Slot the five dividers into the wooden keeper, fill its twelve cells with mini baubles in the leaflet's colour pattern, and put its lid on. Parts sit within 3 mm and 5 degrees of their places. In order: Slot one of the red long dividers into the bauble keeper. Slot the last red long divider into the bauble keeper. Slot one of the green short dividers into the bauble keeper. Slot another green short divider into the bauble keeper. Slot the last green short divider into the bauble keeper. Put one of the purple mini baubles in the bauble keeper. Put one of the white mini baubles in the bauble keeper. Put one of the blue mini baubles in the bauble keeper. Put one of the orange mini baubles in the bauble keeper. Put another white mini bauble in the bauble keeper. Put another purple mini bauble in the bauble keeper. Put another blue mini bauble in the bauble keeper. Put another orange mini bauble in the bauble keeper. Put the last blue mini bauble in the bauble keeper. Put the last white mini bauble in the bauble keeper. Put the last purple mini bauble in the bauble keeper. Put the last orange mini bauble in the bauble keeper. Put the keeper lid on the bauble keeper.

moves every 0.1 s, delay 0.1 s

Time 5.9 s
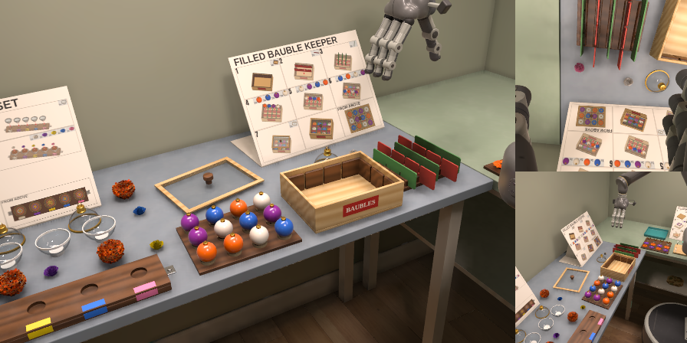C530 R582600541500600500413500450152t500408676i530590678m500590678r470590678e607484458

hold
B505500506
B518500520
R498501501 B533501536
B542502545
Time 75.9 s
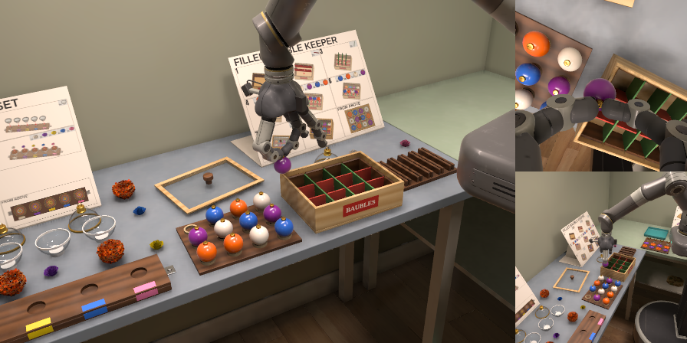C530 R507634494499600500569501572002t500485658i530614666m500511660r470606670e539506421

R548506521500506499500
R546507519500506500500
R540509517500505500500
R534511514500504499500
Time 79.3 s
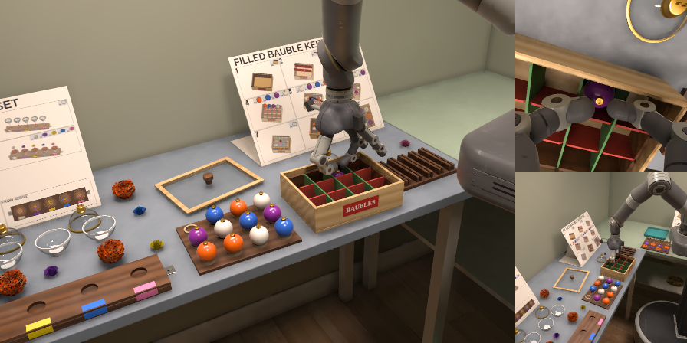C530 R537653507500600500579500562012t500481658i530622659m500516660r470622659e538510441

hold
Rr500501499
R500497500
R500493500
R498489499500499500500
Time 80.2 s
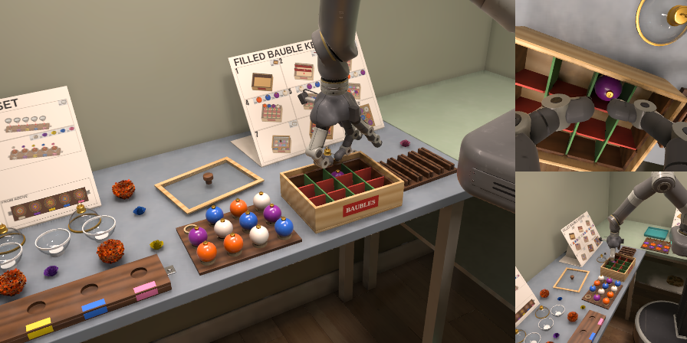C530 R533646505500600500574500567012t500481658i530625657m500516660r470624657e540506438

R461493483500483499500
R459494482500482500500
R458495482500481500500
R459497482500481500500
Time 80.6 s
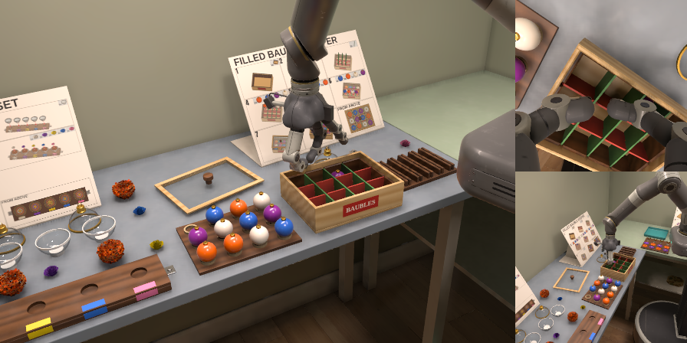C530 R516643498500600500554499584012t500481658i530625657m500516660r470624657e539506431

R459499482499482500500
R462501483499484501500e493509492
R467503486500486501500
R473506488500488501500
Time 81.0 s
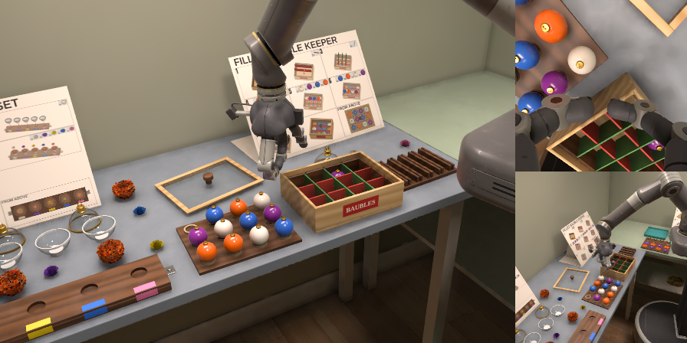C530 R498643490500600500530500595012t500481658i530625657m500516660r470624657e537509426

R479509491500491501500
R488510495500494500500
R495509498
R499506500
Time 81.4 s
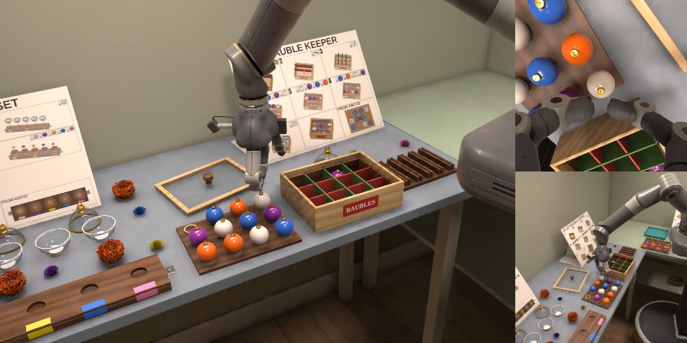C530 R490647486501600500518500598012t500481658i530625657m500516660r470624657e534514425

hold
hold
hold
hold
R501503500
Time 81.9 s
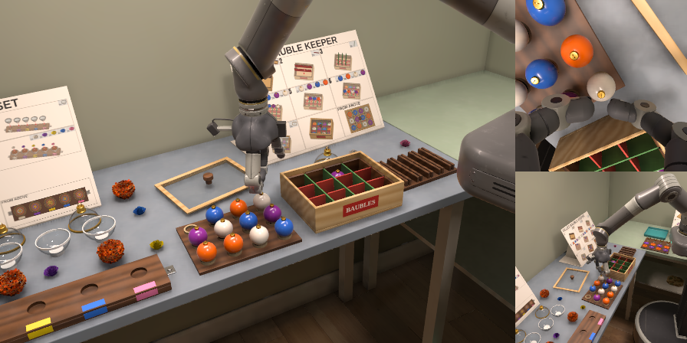C530 R490648486500600500518500598012t500481658i530625657m500516660r470624657e533514426

R502507501
R502510501500501501500
R501511501
R500510500500500500500
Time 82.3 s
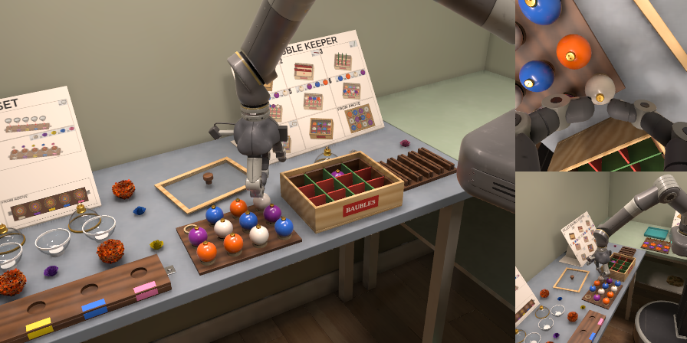C530 R491652487500600500519500598012t500481658i530625657m500516660r470624657e532516427

R500506500
R500502500
hold
hold
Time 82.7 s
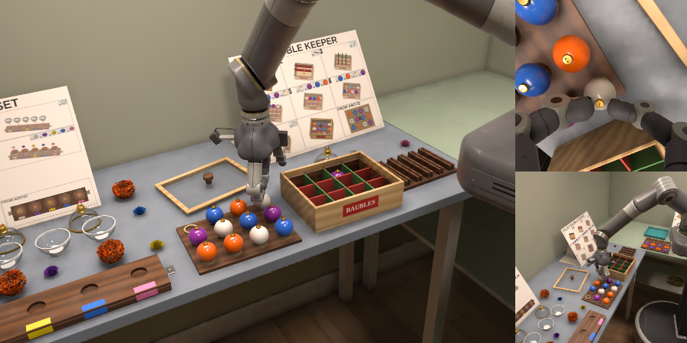C530 R491653487500600500519500598012t500481658i530625657m500516660r470624657e532517427

R500500500t500505500m500495500
hold
Rt500505500m500495500
Rt500504500m500494500
Rt500504500m500495500
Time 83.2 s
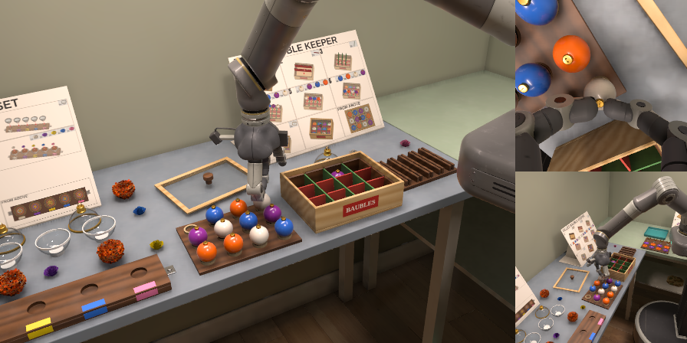C530 R491654487500600500519500598004t500485658i530625657m500512660r470624657e532517427

Rt500499500m500499499
Rt500501498i500497502m500496497r500496504
Ri500494505r500493506
R500500500t500503498i500493506m500495497r500493506
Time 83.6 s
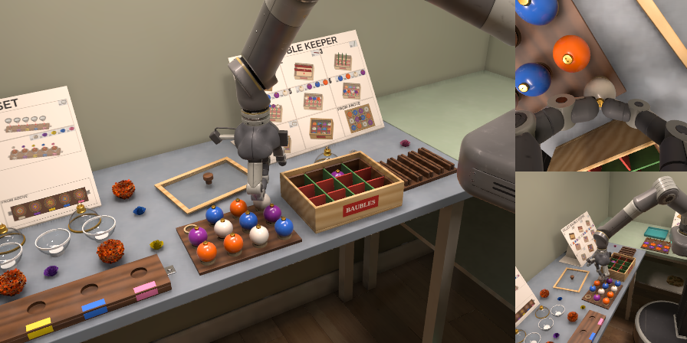C530 R491653487500600500519500598002t500485658i530624658m500511661r470624657e532517427

R500499500i500492506m500496498r500493505
R500498500i500492506r500493505
R500497500i500493505r500493505
R500496500i500492505r500492505
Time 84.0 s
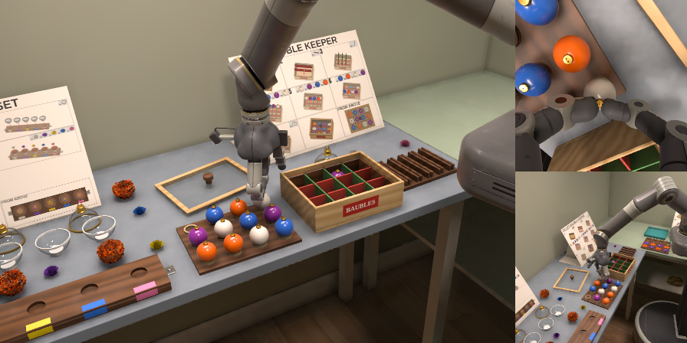C530 R491653487500600500519500598002t500485658i530614666m500510660r470614665e532516427

R500495500
R501496500i500495503r500495503
hold
hold
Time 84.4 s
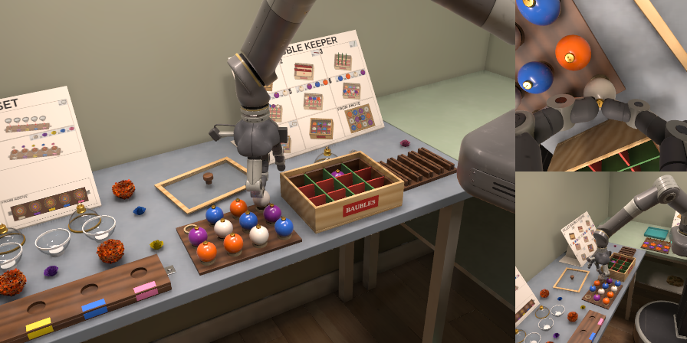C530 R491651487500600500519500598002t500485658i530607670m500510660r470607670e533515427

hold
R500495500
R500489500
R501481501
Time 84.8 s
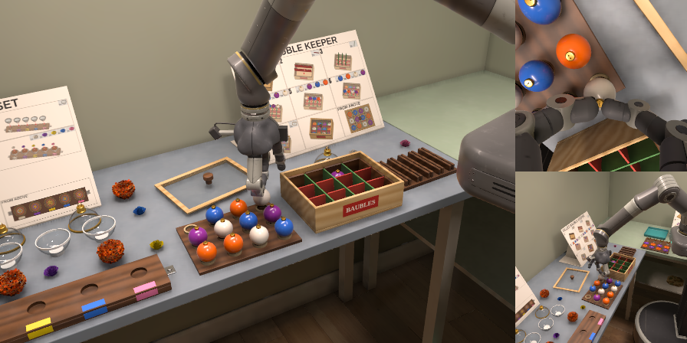C530 R491650487500600500519500598002t500485658i530606670m500510660r470606671e533515427

R505475502
R518474508500502500500
R531476514500503500500
R539482517499504500500
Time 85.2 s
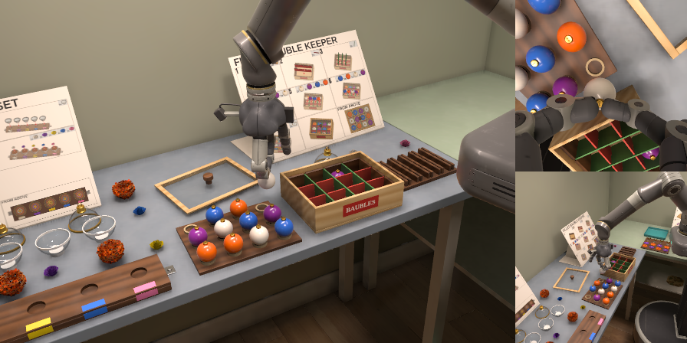C530 R496640489499600501520500598002t500485658i530606670m500510660r470606671e537508426

R544487519499504500500e515483509
R546492520500504499500e514486511
R546495520500504499500e514487515
R546498520500504500500e512490517
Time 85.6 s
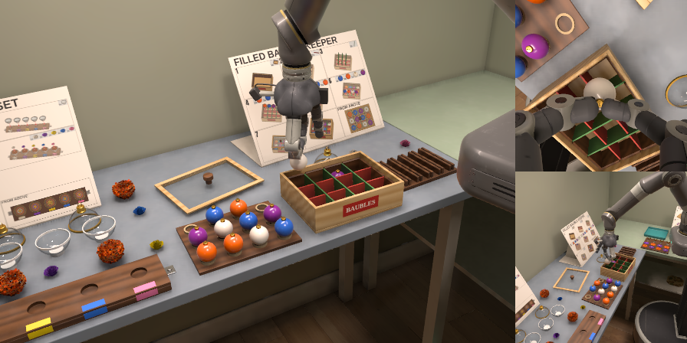C530 R515634498499600500526500597002t500485658i530606670m500510660r470606671e545499430

R546501520500505500500
R544503519500505499500
R542505518500504499500
R537506516500503500500
